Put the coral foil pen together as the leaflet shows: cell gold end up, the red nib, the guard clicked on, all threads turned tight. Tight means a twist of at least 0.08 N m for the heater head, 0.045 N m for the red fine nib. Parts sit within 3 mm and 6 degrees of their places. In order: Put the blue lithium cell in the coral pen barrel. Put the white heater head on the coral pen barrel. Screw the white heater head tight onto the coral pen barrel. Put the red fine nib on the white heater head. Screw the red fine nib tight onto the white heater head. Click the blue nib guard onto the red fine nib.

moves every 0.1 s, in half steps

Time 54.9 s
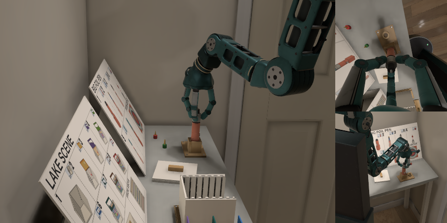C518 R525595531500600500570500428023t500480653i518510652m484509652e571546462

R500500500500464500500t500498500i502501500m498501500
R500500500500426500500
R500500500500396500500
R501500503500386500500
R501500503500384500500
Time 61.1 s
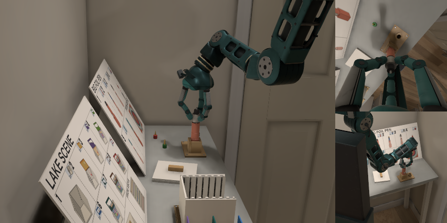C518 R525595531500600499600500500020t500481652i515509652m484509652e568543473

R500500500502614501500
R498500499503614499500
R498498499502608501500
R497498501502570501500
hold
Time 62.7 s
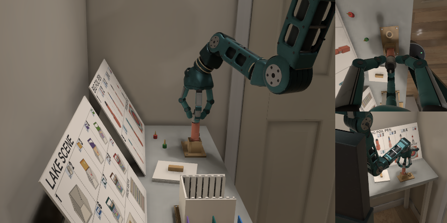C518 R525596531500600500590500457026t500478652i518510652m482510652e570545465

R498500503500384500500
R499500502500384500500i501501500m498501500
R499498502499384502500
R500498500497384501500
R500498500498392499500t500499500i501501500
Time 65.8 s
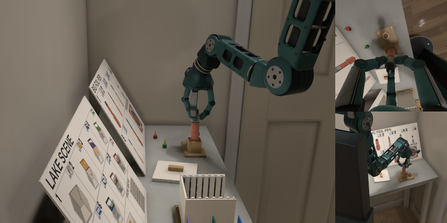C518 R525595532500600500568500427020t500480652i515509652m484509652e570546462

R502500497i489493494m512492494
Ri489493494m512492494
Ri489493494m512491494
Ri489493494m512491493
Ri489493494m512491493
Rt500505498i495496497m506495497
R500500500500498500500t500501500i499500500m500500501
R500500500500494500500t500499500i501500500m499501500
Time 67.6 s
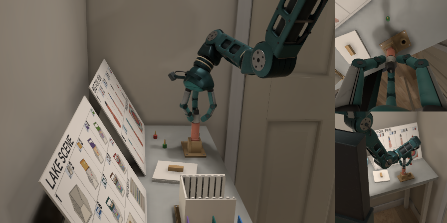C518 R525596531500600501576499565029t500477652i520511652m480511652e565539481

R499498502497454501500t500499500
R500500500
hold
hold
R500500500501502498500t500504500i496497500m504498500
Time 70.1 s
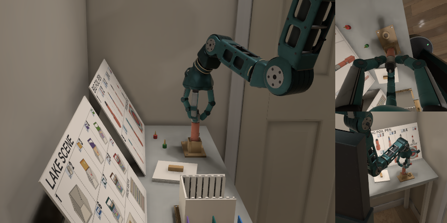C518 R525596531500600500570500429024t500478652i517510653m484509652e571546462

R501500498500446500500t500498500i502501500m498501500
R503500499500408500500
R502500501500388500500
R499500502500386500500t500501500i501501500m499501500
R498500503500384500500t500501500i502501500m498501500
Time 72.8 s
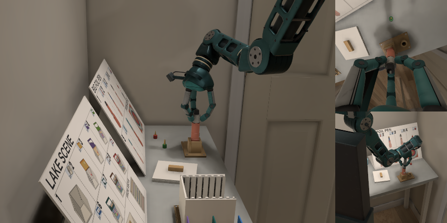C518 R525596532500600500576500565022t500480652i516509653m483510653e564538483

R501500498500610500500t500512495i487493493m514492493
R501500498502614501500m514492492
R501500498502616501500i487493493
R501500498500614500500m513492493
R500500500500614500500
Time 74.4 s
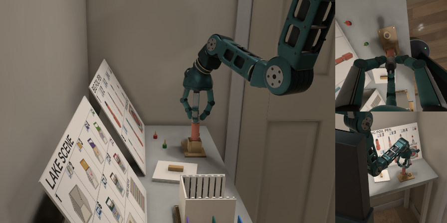C518 R525596531500600500581500441025t500479652i517510653m482511653e571546463

R500500500500388500500i502501500
R501500503499384502500
R501500503499384502500i502501500
R499498502499384502500m499501500
R497498501498384499500
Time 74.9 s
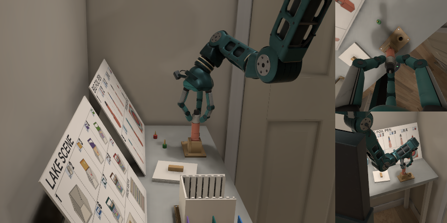C518 R525596531500600501592500538028t500477652i519511653m481511653e567541477

R500500500498392499500t500499500
R500500500498432499500
R500500500498474499500
hold
R500498500500500500500
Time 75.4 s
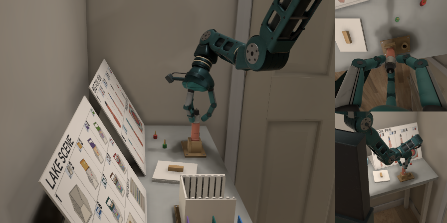C518 R525596532500600500561500579030t500476652i520511653m480512653e563536485

Rt500503500i497498500m503498500
R500500500500502500500t500505500i495497500m505497500
R500500500500506500500t500505500i495497500
R500500500500510500500t500503500i494497499m505497500
R500502500500520500500t500503499i496497498m504498498
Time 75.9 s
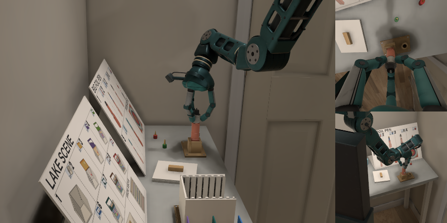C518 R525596532500600500564500577023t500480653i516509654m483510653e563537485

R500502500500554500500t500507497i491495495m509495495
R501502498500590500500t500511495i486492492m513492492
R501500498500612500500t500511495i486492492m514492493
R501500498500616500500t500511495m513492493
R500500500500614500500
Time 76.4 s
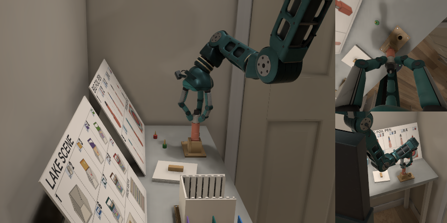C518 R525596531500600499598500521020t500481652i515509653m484509652e568543473

R500500500502614501500
R500500500503614499500
R498498499503608499500
R497498501502570501500
hold
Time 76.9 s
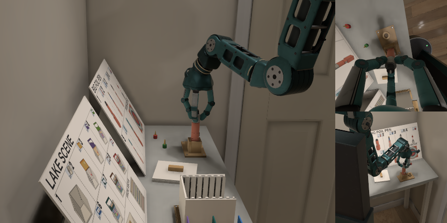C518 R525596531500600500569500428020t500481652i515509652m484509652e570546462

R500500500
R500500500500500500500
hold
Rt500508497i490494495m510494495
R500500500500498500500t500503499i496498499m503498499
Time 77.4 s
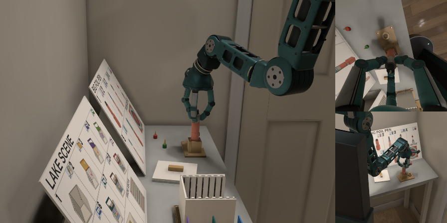C518 R525596532500600500568500427020t500481652i515509653m484509652e570546462

R501500498500496500500t500499500i501500500m499500500
R501500498500492500500t500499500m499501500
R500500500500480500500t500498499i501501499m499501499
R500500500500446500500t500498499i502501499m498501499
R502500501498410499500t500497500i503501500m498501500
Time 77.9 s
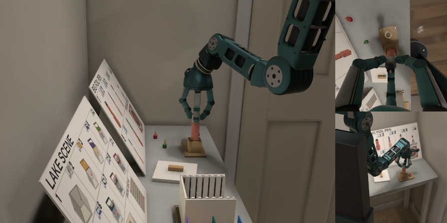C518 R525596531500600500586500448026t500478652i518510652m482511652e571546463

R500500500500388500500t500498500i502501500m498501500
R499500502500384500500t500500501i502501500
R499500502500384500500
R499500502499384502500
R499500502499384502500
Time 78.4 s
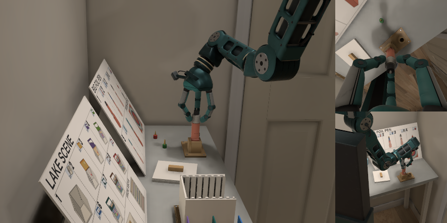C518 R525596531500600501588500547029t500477653i520512652m480511652e567541477

R500498500498392499500
R500498500498430499500t500499499
hold
hold
hold
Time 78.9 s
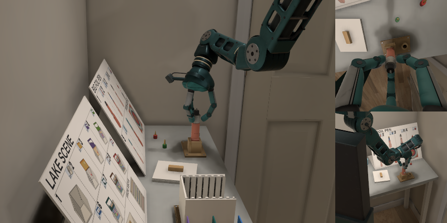C518 R525596531500600500562500579030t500476652i520512652m480511652e563536485

R500500500500502500500t500502500i498499500m502499500
R500500500500504500500t500504500i496498500m504498500
R500500500500508500500
R499500502500520500500t500504500i496498500m504498500
R500502500500556500500t500499500i495497500m499500500
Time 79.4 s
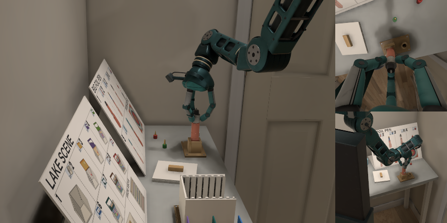C518 R525596532500600500570500571023t500480652i517510653m483510653e563537484

R501502498500592500500t500503499i495497498m504498498
R501500498500610500500t500507497i491495495m510494495
R501500498500614500500t500512495i488493493m514492493
R500500500500616500500
R500500500502616501500m513492493
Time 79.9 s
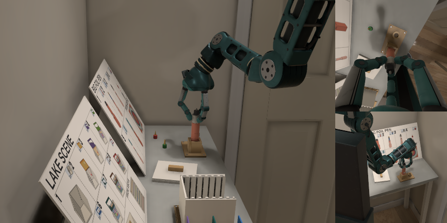C518 R525596531500600499600500490020t500480652i515508652m484509652e569544470

R500498500503616499500
R500498500503608499500
R497498501502568501500
R497498501502526501500
hold
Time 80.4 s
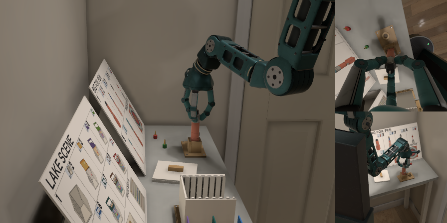C518 R525596532500600500568500427020t500481652i515508652m484509652e571546462

R500500500
Rt500507497i492495495m509494495
Rt500502499i497498499m503498499
R501500498500496500500t500499500i501500500m499500500
R500500500500492500500t500499500i501501500m499501500
R500500500500480500500t500498500i502501500m499501500
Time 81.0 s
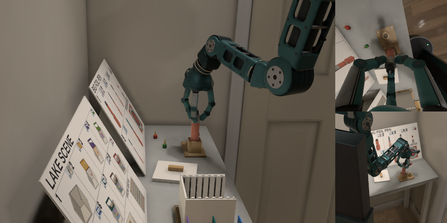C518 R525596531500600500570500429024t500479652i516509652m482510652e571546462

R500500500500446500500m498501500
R503500499498408499500i501501500
R500500500500388500500
R499500502499384502500i502501500
R499500502499384502500i503502500
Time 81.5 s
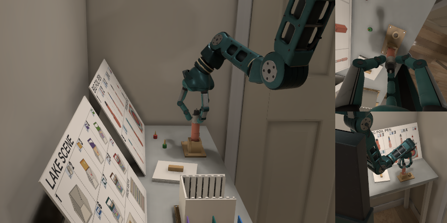C518 R525596531500600500599500487027t500477652i518510652m481511652e569544470

R499498502500386500500
R499500502500386500500t500499500m499500500
R500500500498392499500
R500498500497430501500
hold
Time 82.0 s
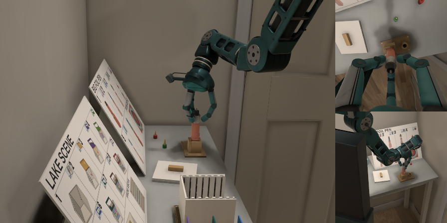C518 R525596531500600500565500576030t500477652i520512652m480512652e563537485

R500500500500496500500
hold
hold
R500500500500502500500t500502500i498499500m502499500
R500500500500506500500t500504500i496497500m504498500
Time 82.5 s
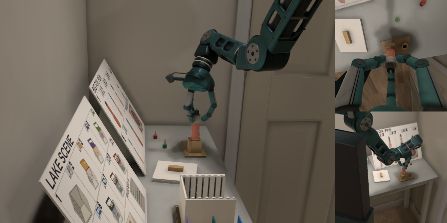C518 R525596531499600500562500579030t500477652i520512652m480512652e563536485

R500500500500510500500t500504500
R500500500500518500500t500504500i496497500m504498500
R502502501501554498500t500500501i495497500m502499500
R502502501499592497500t500503499i496498498m504498498
R501500498500612500500t500507496i492495495m509495495
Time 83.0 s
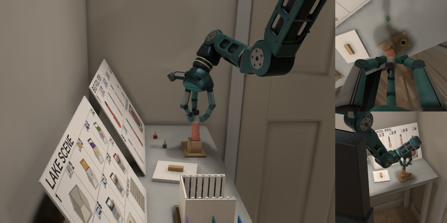C518 R525596532501600500587499550022t500479653i516509653m483510653e566540480

R501500498502616501500t500512494i488493492m513492492
R500500500502616501500m513492493
R500500500502616501500
R498500499502616501500
R498498499502606501500i488493494
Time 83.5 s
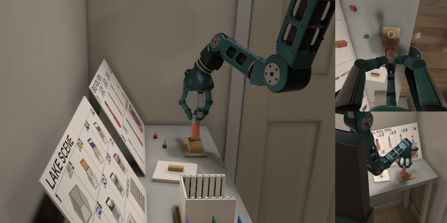C518 R525596532500600499591499459020t500481652i515509652m484509652e570545465

R498498499502568501500
R497498501502528501500
hold
hold
R502498501500498500500t500507497i491495496m509494496
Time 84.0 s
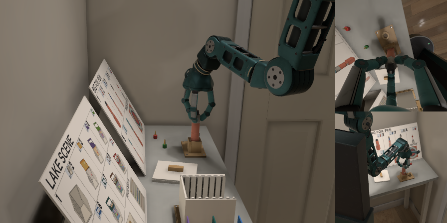C518 R525596531500600500568500426020t500481652i515509652m484509652e571546462

R500498500500494500500t500503499i497498499m503498499
R500498500500490500500t500499500i501500500m499500500
R499500502500484500500t500499500i501501500
R502500501500460500500t500498500i501501500m499501500
R503500499500434500500i502501499m499501499
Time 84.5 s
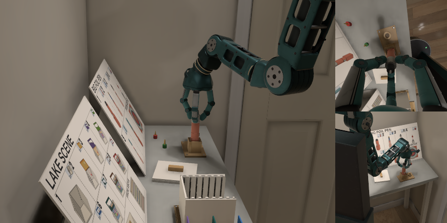C518 R525596532500600500579500438024t500479652i517510652m482510652e571546463

R500500500500420500500t500499499
R499500502500418500500
R500500500500418500500
R500500500500424500500
R500500500500452500500
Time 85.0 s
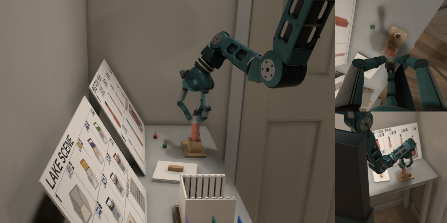C518 R525596531500600501600500499027t500478651i519511651m481511651e569543471

R500500500498482499500t500500501
Ri501500501m499500501
hold
hold
Rt500499500
Rt500505500i496498500m504498500
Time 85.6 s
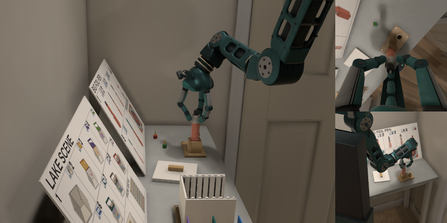C518 R525596531500600500599500513028t500478652i519511652m481511652e568543473

R500500500500502500500t500505500
R500500500500506500500t500505500i496498500m504498500
R500502500500512500500t500499500i498499500m500500499
R500502500500528500500t500505498i495497497m506496497
R500502500500554500500t500509496i490494495m511493495
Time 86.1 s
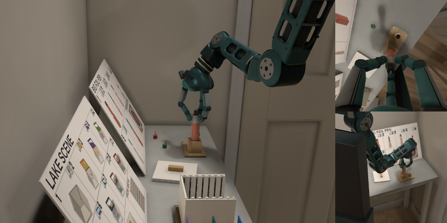C518 R525596531500600500600500498022t500481653i516509652m482510652e569543472

R500500500500574500500i491495495
R501500498500582500500
R500500500502582501500t500509496i490494495m510494495
R500500500502582501500t500511495i489494494m511493494
R500500500502566501500t500512495i488493494m513492493
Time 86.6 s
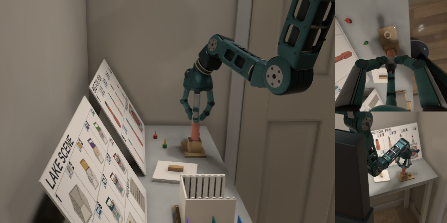C518 R525596531500600500574500433021t500481653i515509652m483510652e571546463

R499500502500534500500m513492493
hold
R499500502501502498500m514491493
hold
hold
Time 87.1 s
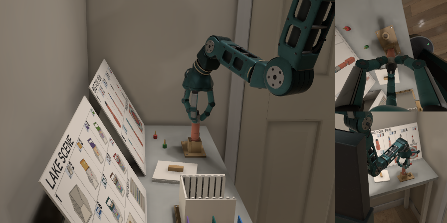C518 R525596531500600500568500427020t500482652i516509652m483510652e570546462

R502500501500500500500t500505498i494496497m507495497
R502500501500496500500t500500499i499500500m501500500
R500500500500492500500t500499500i501500500m499500500
R500500500500482500500t500499500i502501500m499501500
R500500500498448499500t500498500i502501500m499501500
